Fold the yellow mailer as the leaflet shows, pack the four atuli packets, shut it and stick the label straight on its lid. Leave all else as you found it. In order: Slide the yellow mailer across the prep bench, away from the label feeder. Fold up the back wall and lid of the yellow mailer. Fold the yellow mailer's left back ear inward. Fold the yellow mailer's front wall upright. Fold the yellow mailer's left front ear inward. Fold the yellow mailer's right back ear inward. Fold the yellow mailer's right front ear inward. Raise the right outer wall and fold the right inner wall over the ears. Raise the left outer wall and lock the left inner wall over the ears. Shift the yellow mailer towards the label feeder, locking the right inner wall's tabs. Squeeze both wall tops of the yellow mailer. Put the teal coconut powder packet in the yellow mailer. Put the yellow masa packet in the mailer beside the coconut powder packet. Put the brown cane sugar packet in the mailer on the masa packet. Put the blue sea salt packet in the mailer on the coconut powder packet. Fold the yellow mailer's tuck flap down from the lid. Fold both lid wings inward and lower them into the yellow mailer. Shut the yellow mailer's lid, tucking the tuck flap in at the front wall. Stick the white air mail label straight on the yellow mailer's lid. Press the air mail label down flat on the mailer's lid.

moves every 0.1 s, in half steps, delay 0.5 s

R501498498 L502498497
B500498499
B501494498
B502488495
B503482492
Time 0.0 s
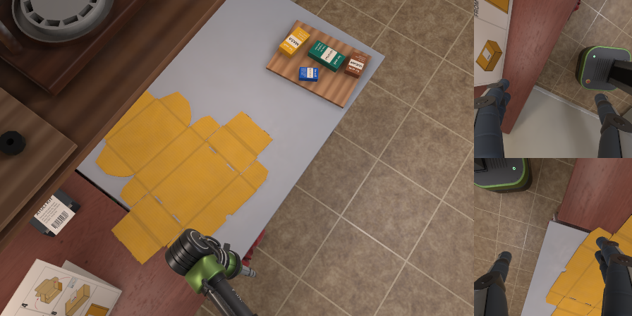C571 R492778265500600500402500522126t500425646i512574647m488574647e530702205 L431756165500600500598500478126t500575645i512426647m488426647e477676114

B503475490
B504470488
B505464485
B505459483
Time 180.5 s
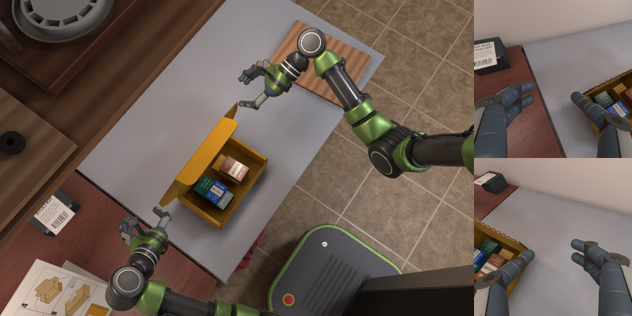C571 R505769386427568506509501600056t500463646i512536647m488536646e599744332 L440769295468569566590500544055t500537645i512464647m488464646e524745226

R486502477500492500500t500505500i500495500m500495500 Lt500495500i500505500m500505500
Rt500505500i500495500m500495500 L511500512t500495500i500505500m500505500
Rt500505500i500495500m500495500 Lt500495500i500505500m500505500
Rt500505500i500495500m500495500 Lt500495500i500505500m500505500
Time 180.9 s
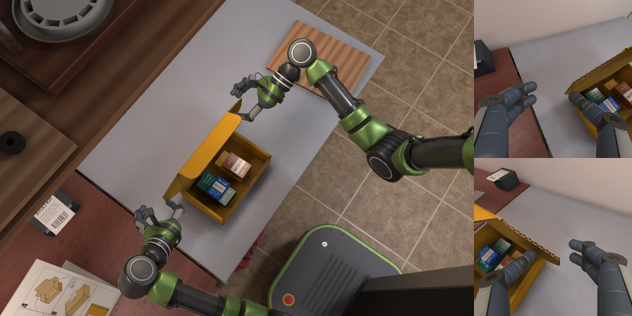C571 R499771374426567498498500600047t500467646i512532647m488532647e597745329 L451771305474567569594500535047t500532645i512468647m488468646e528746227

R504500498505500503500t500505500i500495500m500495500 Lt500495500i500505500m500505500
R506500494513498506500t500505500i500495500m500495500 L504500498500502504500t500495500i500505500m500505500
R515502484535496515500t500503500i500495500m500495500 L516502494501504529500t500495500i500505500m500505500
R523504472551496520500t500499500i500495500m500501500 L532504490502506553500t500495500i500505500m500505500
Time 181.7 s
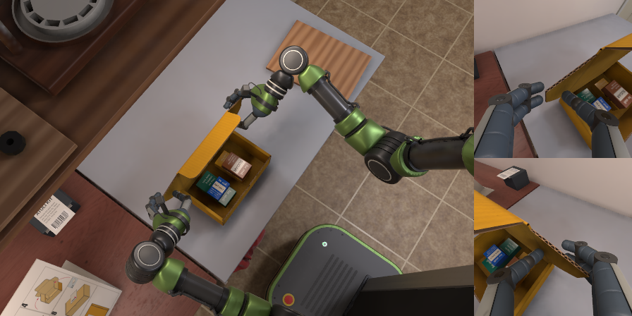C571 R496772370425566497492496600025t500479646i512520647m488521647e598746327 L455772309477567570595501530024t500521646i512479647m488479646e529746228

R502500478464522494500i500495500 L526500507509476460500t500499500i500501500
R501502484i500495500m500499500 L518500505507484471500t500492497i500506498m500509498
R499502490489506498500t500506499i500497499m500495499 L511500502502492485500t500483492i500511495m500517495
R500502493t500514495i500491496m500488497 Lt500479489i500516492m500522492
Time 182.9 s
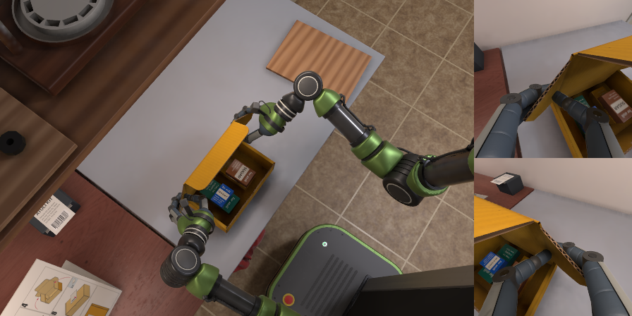C571 R500773361422563508507496600001t500491640i512504644m488515644e608749316 L465773309464563569590504543000t500507642i512494643m488485645e544750221

R503500492493494503500 L513500499507512497500
R502500489492500505500t500512495i500484492m500487495 L521500501508510495500
R501500487491512506500 L526502504508498495500i500512494m500516494
R498500480493534507500 L529502511508474495500
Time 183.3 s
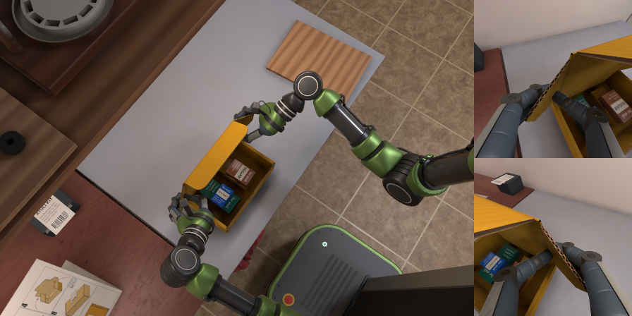C571 R500773361422562508507496600000t500491641i512503644m488513644e608749316 L465773309464563569590504543000t500507642i512495644m488485645e544750221

R494502475496554507500i500483491m500485495 L530502517507450497500t500488495i500515493
R494500472494564506500 L530502519509438496500
R493500474492562509500t500508496i500481489m500485494 L528502520512438496500t500489495i500518491m500511496
R492500476487552513500 L523502517516448494500
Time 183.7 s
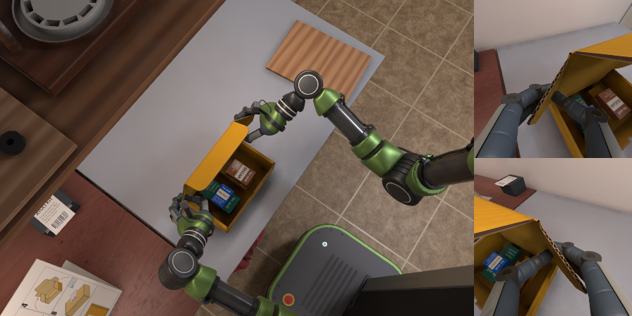C571 R501773361421561506507499600000t500493641i512503645m488514645e608749315 L467773309468562572591501540000t500505642i512493644m488486645e545750221

R492502479485542516500 L519502515520460491500i500521490m500508497
R494502480487528520500 L520504513523472493500
R498504480491518522500t500508497i500480489 L521506508523484498500
R503506481497508524500i500479488 L521508504522492502500t500488493i500520490m500507497
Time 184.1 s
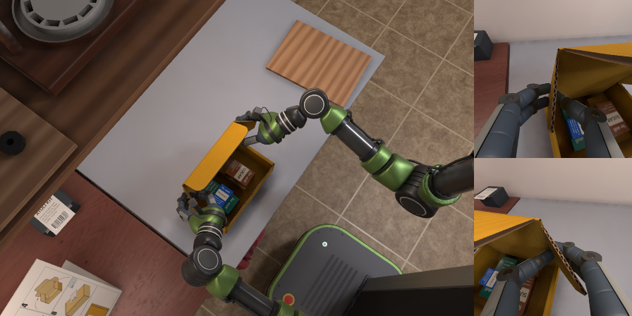C571 R500773358425559529538503592000t500494641i512504646m488514645e617750307 L470773311449559562575497566000t500505643i512490645m488490644e555750215

R506506480499504523500m500487495 L523510501522498507500
R505506484502500520500 L521510501519502507500i500523489
R501504487 Li500524488
Ri500477487 Lt500489494i500524489
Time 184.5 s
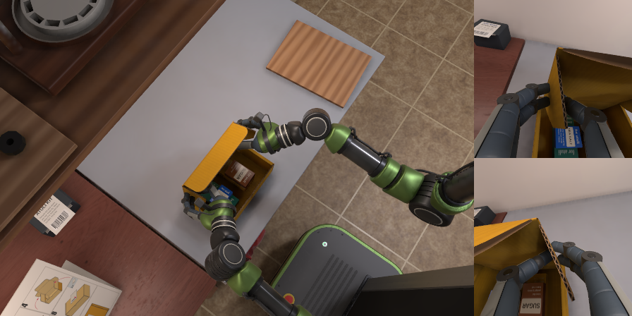C571 R500773357426554540555513583000t500494641i512505646m488512644e623750303 L472774312438554557560486579000t500505643i512489645m488490644e561750210

Li500524488
Rm500488496
Lm500508497
R496500491496498502500t500508496 L511504505497504501500
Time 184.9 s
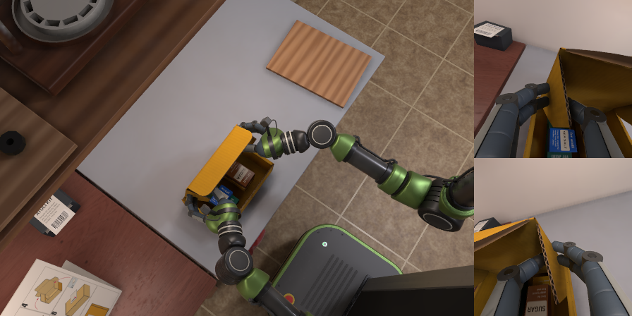C571 R501773355422546542555519581000t500493642i512506646m488512644e627750300 L473774311435546561559480578000t500505643i512488645m488489644e564749207

R495500490489504507500 L511504505490510508500
R491500487481508512500 L511504505483516515500
R491500485474512514500 L510504506477520521500t500486491i500517494m500511495
R491500485474512514500i500477486 L510504506475520520500
R492502486479508510500t500512493i500483492 L508502505481516514500i500519493
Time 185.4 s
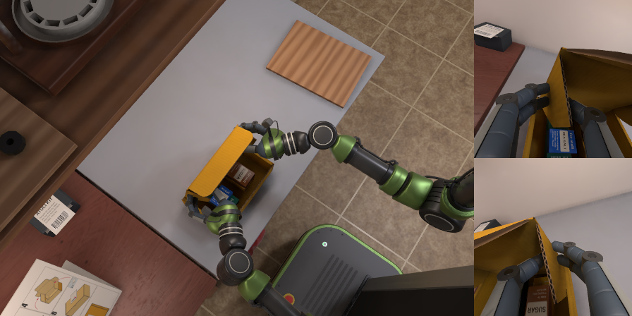C571 R501773355421545542555520581000t500493642i512506646m488512644e628750300 L473774311435545561559480578000t500505643i512488645m488489644e564749207

hold
L507502507
hold
hold
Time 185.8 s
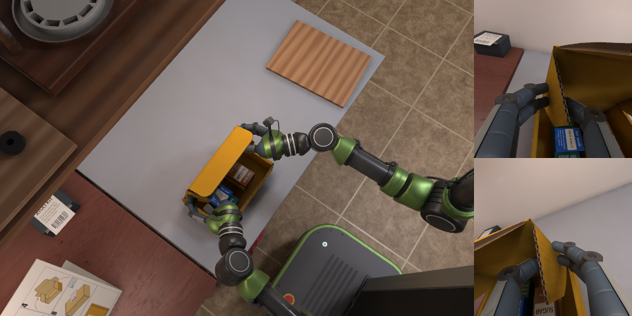C571 R501773355421545542558532574000t500493642i512506646m488512644e629750299 L474775311435545561566494575000t500504642i512485646m488489644e564749208

R502508482507496511500 L515508502507504511500
R508512477515496521500 L523516498514504523500
R515520472520496529500 L529524495520504529500
R518524471522496533500 L531528491522504533500
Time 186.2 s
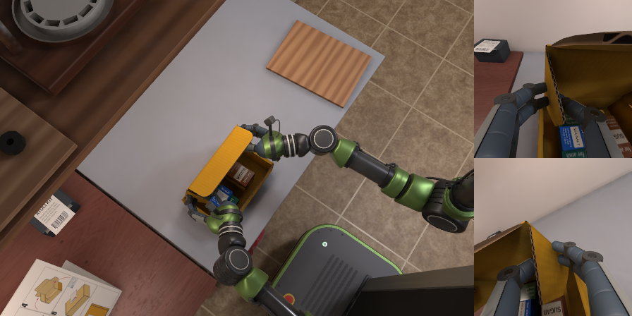C571 R501773355421545542560537571000t500493642i512506646m488513645e629749299 L474775311435545561568499573000t500503642i512484646m488489644e563749208

R517526473525496535500 L529530492524506534500
R518528476528496534500 L527532491524506534500
R517528477535490527500 L523532491522508528500
R516528482540486518500m500487495 L520532491523512524500
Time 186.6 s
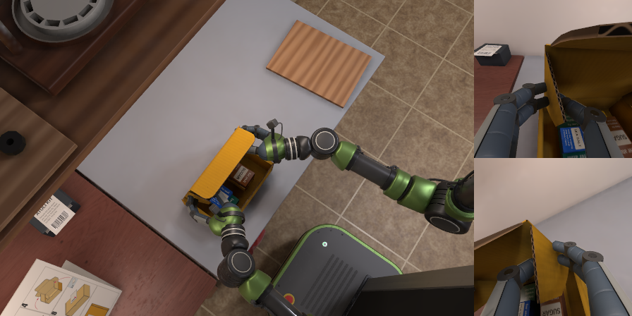C571 R502774353418535545556537574000t500493642i512507646m488513645e632749298 L475776310431535563568501573000t500503642i512483646m488488644e566749205

R513526482547482511500 L516530489522514518500
R512524484548482507500 L514528490521514516500
R507518485538486503500 L511520493514512511500
L508512498
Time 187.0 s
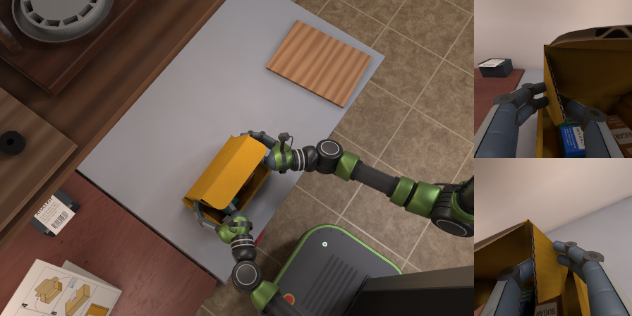C571 R506777350413513547548534580000t500493642i512508646m488512645e633749297 L479780308427513567568504573000t500503641i512483646m488488644e569748203

hold
R495502492503496499500 L505502503500504500500i500520494m500513495
L507502504
R495500492
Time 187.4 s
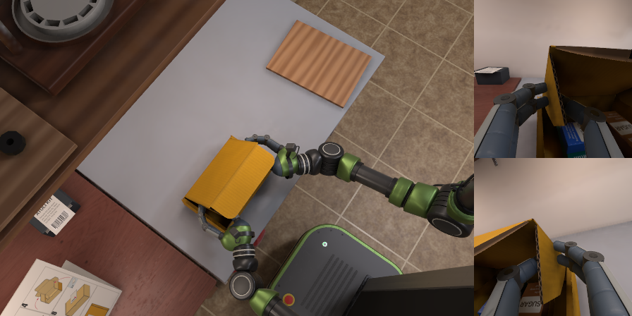C571 R509781349409497542541515590000t500494642i512508646m488512645e631749297 L481783306431497572572502569000t500503642i512485646m488488644e568749205

hold
Rt500506497i500490496m500494498 L505502503
R499502494t500499500i500499500m500499500 L503502499
R499502497t500498500i500501500m500501500 L500502496
R502502501t500497500i500502500m500502500 L498502492
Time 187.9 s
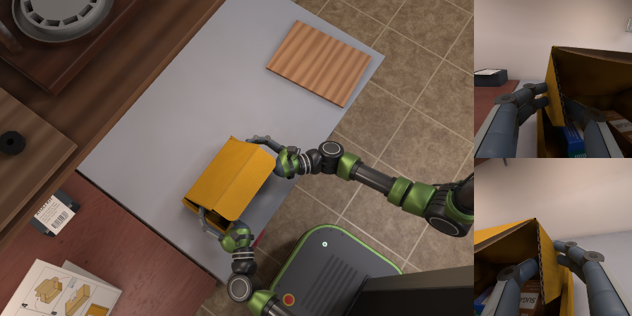C571 R509781349409495540539512591000t500494642i512508646m488512645e630749297 L481783305431495573573502569000t500503642i512485646m488488645e568749206

R502500504t500496500i500503499m500503499 Lt500487492i500517494
Rt500491501i500510499m500507500 L500502496
Rt500490503i500512500m500510501
Rt500491503i500509500m500506502 Lt500486492i500513495
R515500491503500499500t500494502i500503500m500501501
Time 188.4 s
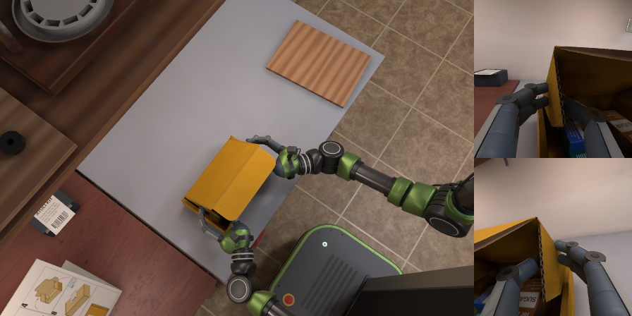C571 R509781349408495539539511592004t500492642i512511647m488515645e630749297 L480783304432495573573502568000t500504642i512488646m488488645e568749206

R540500474508498495500t500496501
R564502458513498494500
R578500448516498494500
R587500453514504492500
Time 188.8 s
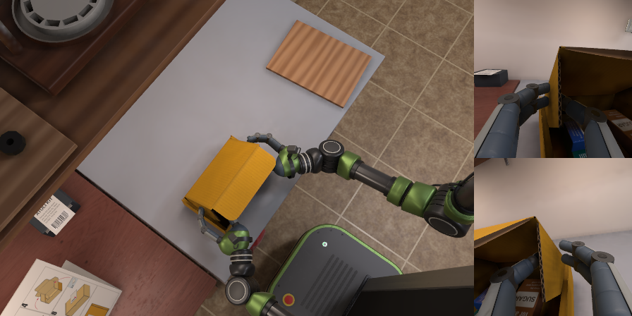C571 R509781349408495539538511592022t500483644i512521647m488522646e630749297 L480783304432495573573502568000t500504642i512489646m488488645e568749206

R591498472508518491500
R585482497502532489500t500499500
R570458523496540488500
R546424536490538486500t500490500i500509500m500509500
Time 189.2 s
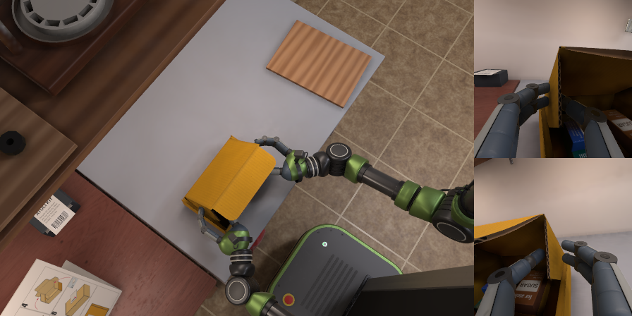C571 R517782344408496538538505592025t500479645i512521646m488521646e637747291 L480783304432495573573502568000t500504642i512489646m488488645e568749206

R520394539487528487500t500482500i500517500m500517500
R492384523478512486500t500476500i500525500m500525500
R467398500465496485500t500479500i500522500m500522500
R448424474448484481500
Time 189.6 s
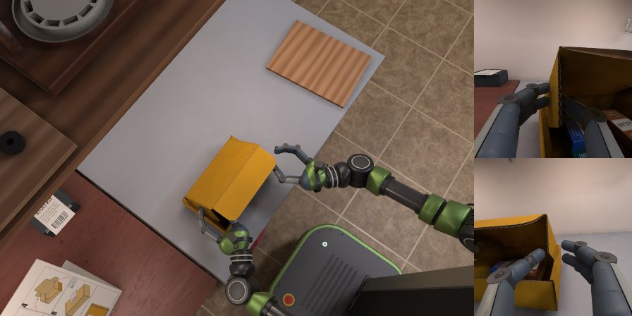C571 R532778343415501552552500585026t500478645i512521646m488521646e649742282 L480783304432495573573502568000t500504642i512489646m488488645e568749206

R436448452435478475500
R431464440428478468500i500502500
R430472434423482461500
R433478434421492457500
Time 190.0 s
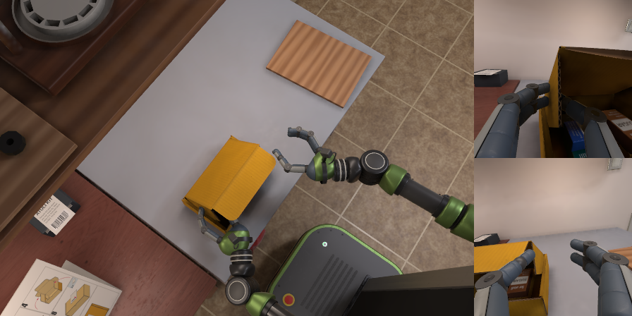C571 R532763346419513557558505581069t500456645i512542647m488542647e655738279 L480783304432495573573502568000t500504642i512489646m488488645e568749206

R437482434418502453500
R440486434417514452500
R440490434414524448500
R441490432416534446500
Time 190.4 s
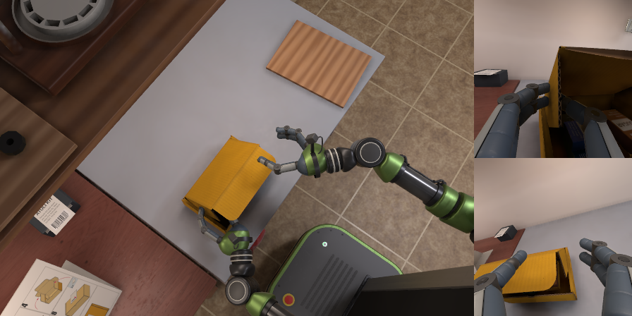C571 R521756337418544537551527582081t500450645i512549647m488549646e649743287 L480783304432495573573502568000t500504642i512489646m488488645e568749206

R444492431418544446500
R456502442433540456500 Lt500492496i500507498m500507498
R476522459457528470500 Lt500499500i500501500m500501500
R496542476 Lt500502500i500499500m500499500
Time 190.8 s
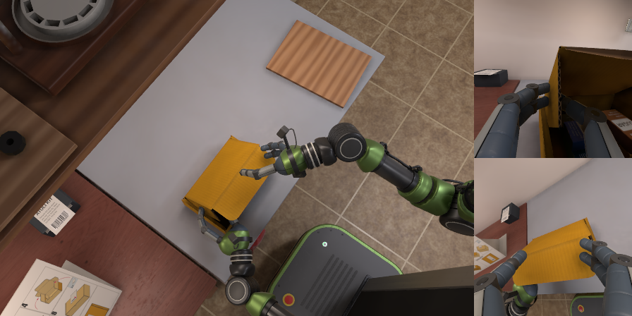C571 R509754325439578509567546557082t500450645i512549647m488549646e633749300 L480783304432495573573502568000t500504642i512489646m488488645e568749206

R509554486 Lt500503500i500497500m500497500
R511548493 Lt500503500i500496500m500496500
R510536495 Lt500511501i500492500m500492500
R505522496 Lt500512502m500491501
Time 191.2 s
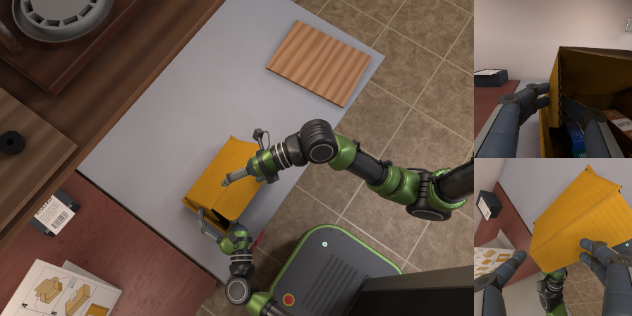C571 R503755316458590491586543528082t500450645i512549647m488549646e617750306 L480784304432495573573502568000t500505642i512488646m488488645e568749206

Ri500502500 Lt500511502i500495500m500495501
Lt500507502m500499501
Lt500504501
R503500499i500502500 Lt500503501
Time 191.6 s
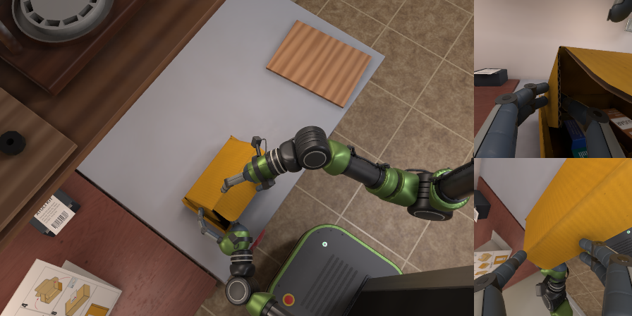C571 R504763315460591489587542525081t500450645i512547647m488549646e620750305 L480784304432496574574502568008t500509643i512484646m488484645e568749206

Ri500503500
hold
hold
L509500494m500499500
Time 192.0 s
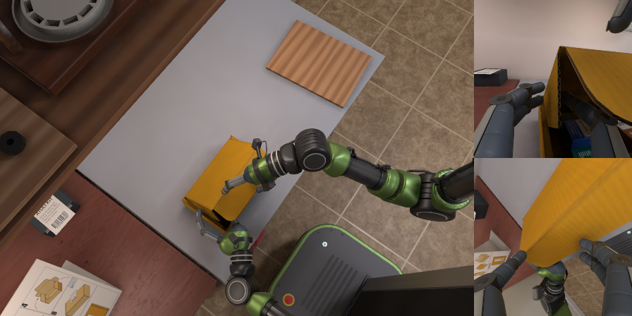C571 R504764314460591489587542525081t500450645i512548647m488549646e621750305 L480784304433496574574502568024t500521645i512479646m488479646e568749206

L532502473
L558506449
L573508430499496497500
L566506421496490495500
L530504419486480484500
L486498429475474472500t500505500i500495500m500496500
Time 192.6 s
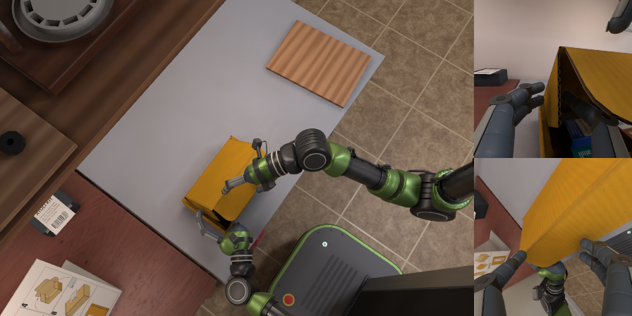C571 R504764314460591488587542525082t500450645i512549647m488549646e621750305 L482784302433496574574502568026t500522645i512479646m488479646e569748205

L437486458465482461500t500513500i500487500m500487500
L402478490460496455500t500514500i500486500m500486500
L379474518452508448500t500511500i500489500
L368476537446512440500
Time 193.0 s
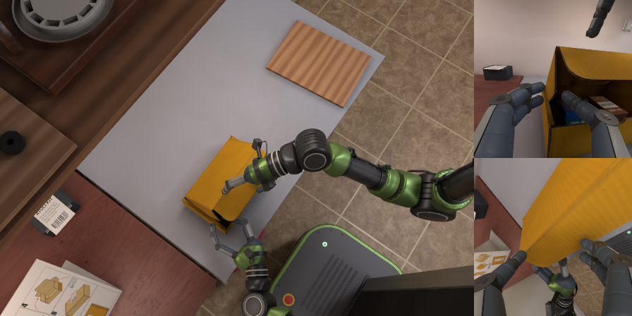C571 R504764314460591489587542525082t500450645i512549647m488549646e621750305 L491785291429500571571502571026t500522645i512479646m488479646e582744198

L374482550437510434500
L386488560435506430500
Ri500501500 L406492570432502431500
L421496580432498431500
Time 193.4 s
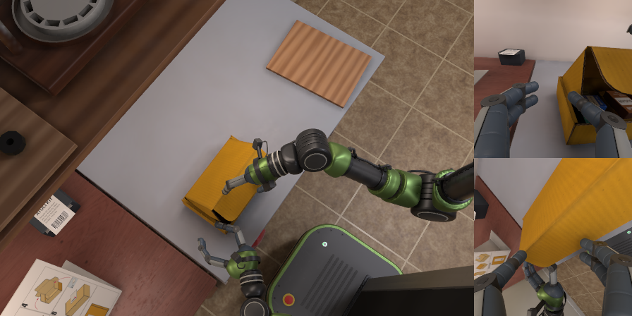C571 R505764314459591489587542525082t500450645i512549647m488549646e621750305 L478783288430530565568501573051t500535646i512467647m488466646e581745203

L443498587435496438500
Ri500499500 L463502592441496444500
L493506597452496453500
L517510601461498464500
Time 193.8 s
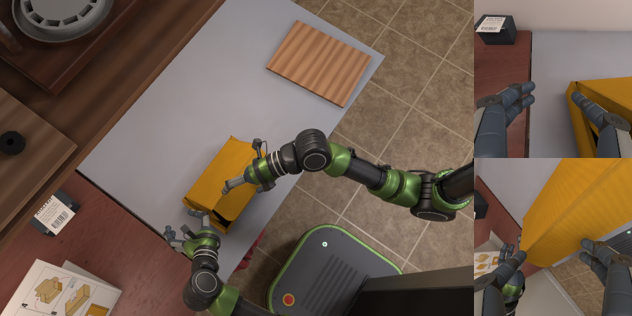C571 R504764314460591489587542525082t500450645i512550647m488549646e621750305 L458783299457577546572499569055t500537646i512465646m488464646e550750218

L545514604472498473500
L566518606481498481500
Ri500499500 L581522608487498487500
L588526608490500489500
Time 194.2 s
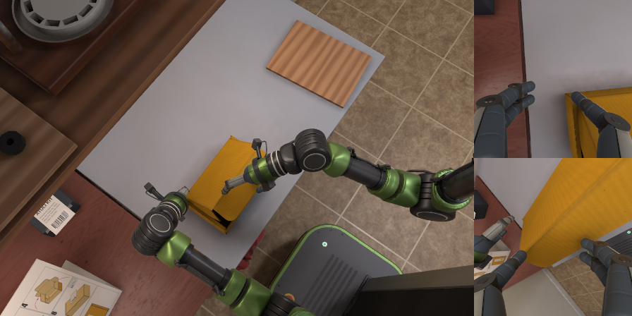C571 R504764314460591489587542525082t500450645i512550646m488549646e621750305 L452784311481596520571500570055t500537646i512464646m488464646e521741239

L577522591493500493500
L556514564496500495500
L532508535
hold
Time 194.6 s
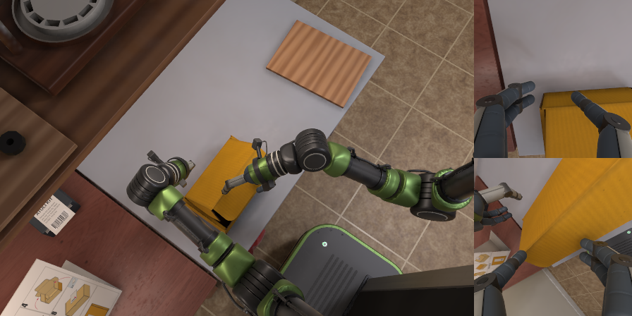C571 R504764314460591489587542525082t500450645i512549646m488549646e621750305 L463788330495600505570500571055t500537646i512464646m488464646e515734253

hold
Ri500500501
L501498498
hold
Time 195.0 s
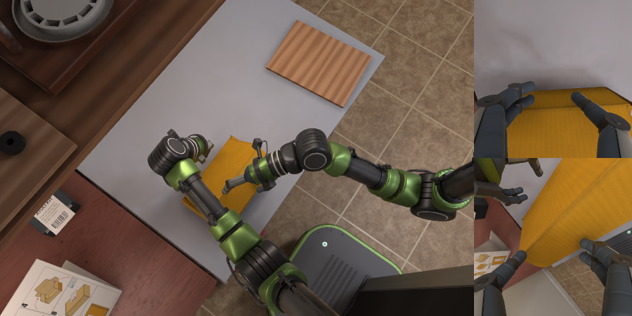C571 R504764315460591488587542525082t500450645i512549646m488549646e621750305 L471790341497600502570501571055t500537646i512464646m488464646e516730261

hold
L509516494
R500502500 L516532489
R495514504 L520536487500498500500
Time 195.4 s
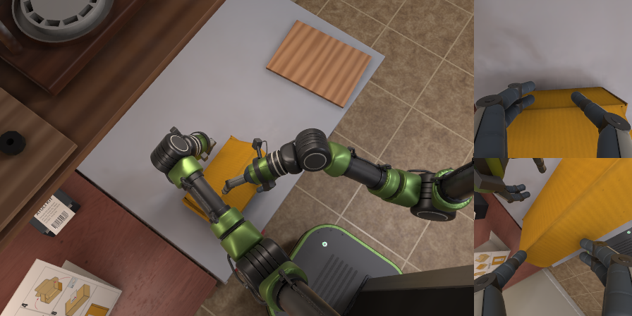C571 R504764315460591489587542525082t500450645i512549647m488549646e621750305 L472791341497600502570500571055t500537646i512464646m488464646e516730261

R492528509 L516524489
R489538510 L510510492
R489544510 L506504494
R489546510i500501499
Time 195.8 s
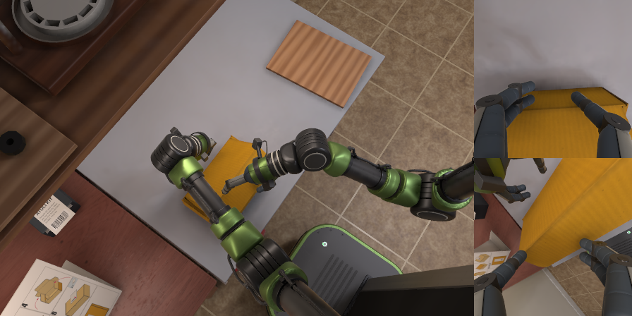C571 R504764315460591489587542525082t500450645i512549647m488549646e621750305 L473793341498600502570500571055t500537646i512464646m488464646e517731260

R490544508
R492542505
R496542502i500501500
R501540498
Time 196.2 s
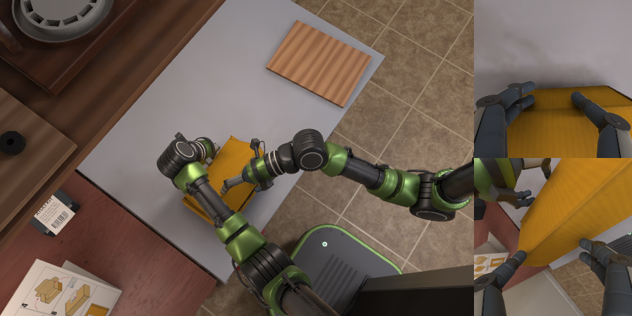C571 R503769316460591488587542525081t500450645i512548647m488549646e621750305 L475796339497600502569500572055t500537646i512464646m488464646e519732259

R506540494
R513538491
R514534490i500499501
R513524491
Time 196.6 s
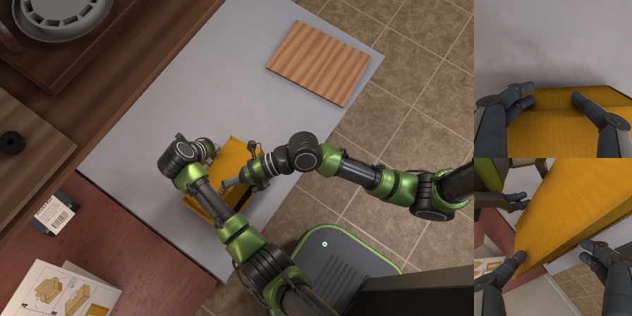C571 R501777317460591488587542525082t500450645i512550646m488549646e621750305 L475796339498600502569500572055t500537646i512464646m488464646e519732259

Rt500501501i500498501
hold
R501502498t500502501i500497500
Ri500499500m500499500
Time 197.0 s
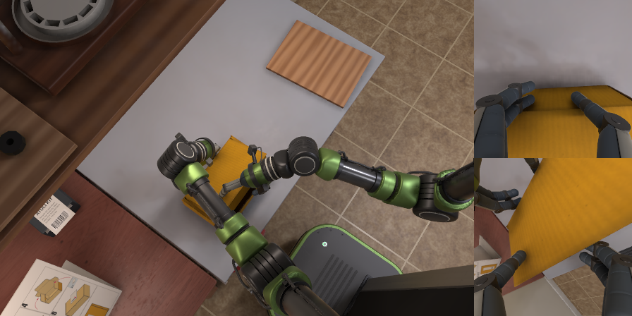C571 R503782316459591488587542524084t500449645i512551646m488549646e624750304 L475796339498600502569500572055t500537646i512464646m488464646e519732259

Rt500505500i500497500m500496500
R501500498496498491500t500507500i500496500m500495500
R502502497486498477500i500495500
R505502496476498463500t500505500 L499492497
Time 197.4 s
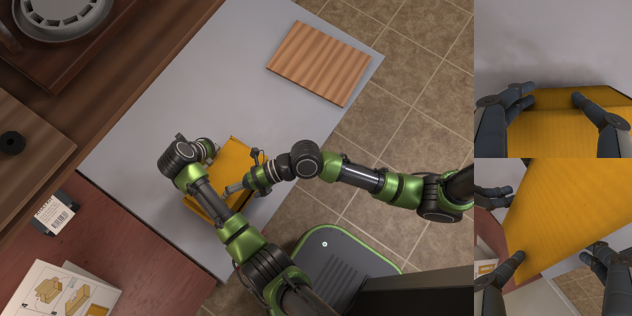C571 R504784316459590488587543524084t500448646i512551647m488548646e625750304 L475796339498600502569500572055t500537646i512464646m488464646e519732259

R508508495471498456500i500496500 L493480496
R509514494470498455500t500503500i500498500m500501500 L482458491
R511524493474498460500t500499500i500501500m500505500 L471432486
R511530493478500467500 L446430480504506509500t500492500i500508500m500508500
R510536492484500476500 L415448474510512525500t500488500i500512500m500512500
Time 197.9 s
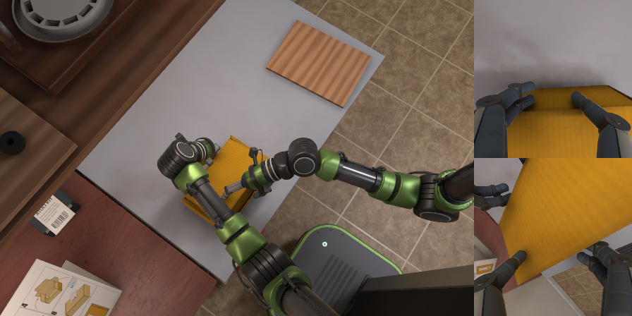C571 R504784315467593482591536522080t500450645i512550647m488544646e621750305 L475796339498600502569500572055t500537646i512464646m488464646e519732259

R507532493491500485500i500501500 L383476468515520540500t500488500i500512500m500512500
R506526494 L364490461517526551500t500498500i500502500m500501500
R502506497501500498500 L355494456517530558500t500490497i500507498m500507498
R501482498504500505500t500502501 L354492450514534563500t500498500i500501500m500501500
